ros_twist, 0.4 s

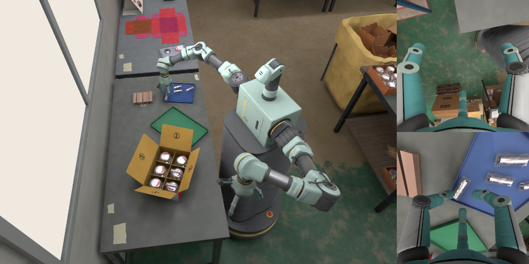R 291 -720 887, 0 0 -100, -82 57 0, 41, tips 0 -29 147, 25 14 147, -25 14 147. L 383 342 1241, 0 0 -100, 0 -100 0, 142, tips 0 82 147, 71 -41 147, -71 -41 147. Base. Camera 773 745 2345, -28 -56 -78, -89 45 -1

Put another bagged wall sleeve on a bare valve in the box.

right_twist: {linear: {x: -0.001, y: 0.004, z: -0.027}, angular: {x: 0.00, y: 0.00, z: 0.00}}
right_gripper: {position: 0.044}
right_thumb: {thumb_x: 0.000, thumb_y: -0.003, thumb_z: -0.001}
right_index: {index_x: 0.000, index_y: 0.000, index_z: 0.000}
right_middle: {middle_x: -0.003, middle_y: 0.003, middle_z: 0.000}
left_twist: {linear: {x: 0.000, y: 0.000, z: 0.000}, angular: {x: 0.00, y: 0.00, z: 0.00}}
left_gripper: {position: 0.142}
left_thumb: {thumb_x: 0.000, thumb_y: 0.000, thumb_z: 0.000}
left_index: {index_x: 0.000, index_y: 0.000, index_z: 0.000}
left_middle: {middle_x: 0.000, middle_y: 0.000, middle_z: 0.000}
cmd_vel: {linear: {x: 0.000, y: 0.000}, angular: {z: 0.000}}
